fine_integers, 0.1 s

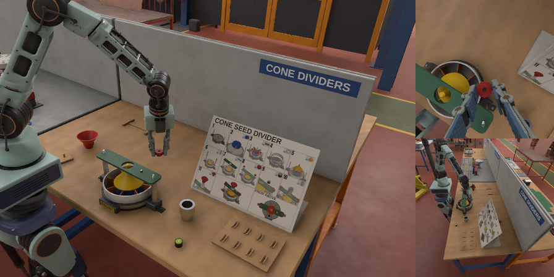R 373 -282 1043, 15 16 -98, 73 -69 0, 30. Base. Camera -395 -971 1714, 72 46 -52, 56 -83 5
37259,-28242,104291,-27917,-12022,-3026,2999,0,0,0

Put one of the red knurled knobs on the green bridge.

32696,-30065,105192,-26806,-13888,-3058,1995,-8,-17,-1
